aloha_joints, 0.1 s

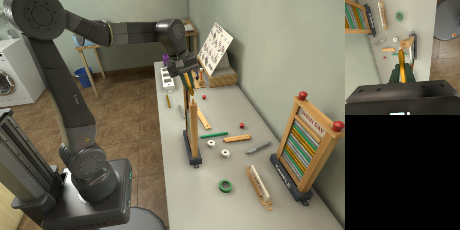R joints -38 14 89 -8 64 -49, 470 203 405, 25 4 -97, -97 1 -25, 14. Torso joints 532. Base. Camera 357 -487 814, 4 78 -62, 99 -12 -9
[-0.660, 0.245, 1.549, -0.133, 1.125, -0.862, 0.13, 0.532, 0.000, 0.000, 0.000]

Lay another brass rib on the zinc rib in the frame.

[-0.661, 0.250, 1.557, -0.133, 1.112, -0.859, 0.00, 0.532, 0.000, 0.000, 0.000]
